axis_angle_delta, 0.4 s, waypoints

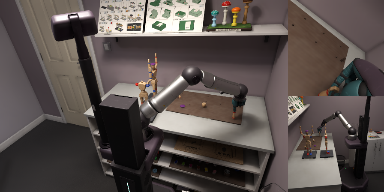R 533 -476 88, 0 0 -100, 100 -9 0, 0, tips 15 37 124, 16 55 126, 7 43 68, -10 40 60, -21 39 54. Base. Camera -644 -398 859, 77 39 -50, 39 -91 -10

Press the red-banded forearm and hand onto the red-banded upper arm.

position: 3.0 7.4 3.7; rotation: -0.08 0.73 -0.68 0.7; thumb: 0.1 0.8 -0.3; index: 0.1 -0.9 -0.3; middle: 0.0 0.0 -0.4; ring: 0.0 0.1 -0.2; little: 0.0 0.0 -0.2
base: 0.0 0.0 0.0
